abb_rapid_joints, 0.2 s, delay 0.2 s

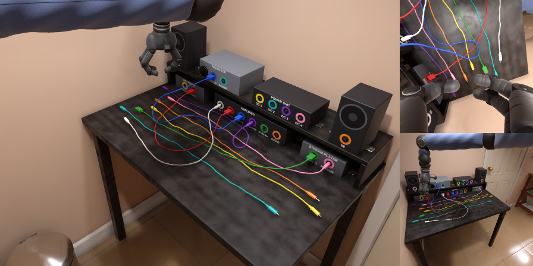R joints 76 65 -83 79 -77 -2 2, 791 -647 181, 10 7 -99, -19 98 5, 26, tips 0 -25 159, 15 23 160, -15 24 160. Torso joints 828. Base. Camera -411 -650 775, 80 -10 -60, -12 -99 1
MoveAbsJ [76.1,65.3,-82.8,78.7,-76.9,-2.5,1.8], vmax, fine, tool0;
g_MoveTo 26.0;
Set_thumb [0.0,-24.8,158.8];
Set_index [15.2,23.5,159.8];
Set_middle [-15.2,23.9,159.8];
Set_torso [828.4];
Set_base [0.0,0.0,0.0];

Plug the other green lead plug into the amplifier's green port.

MoveAbsJ [74.9,62.4,-84.1,80.4,-75.4,-3.3,-10.4], vmax, fine, tool0;
g_MoveTo 26.4;
Set_index [15.2,23.3,159.9];
Set_middle [-15.2,23.7,159.6];
